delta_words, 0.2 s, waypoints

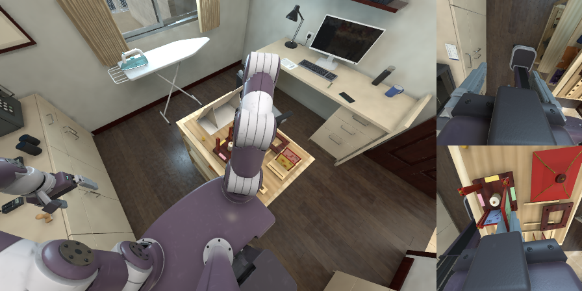R 131 686 536, -5 100 4, 71 0 70, 7. L -506 548 109, 0 100 0, 79 0 61, 94. Base. Head -38 60. Camera 956, 0 87 50, 100 0 0

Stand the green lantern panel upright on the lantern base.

R left 4 down 82 away 5 tipaway 0 close 7 L right 0 B500500501 E501500
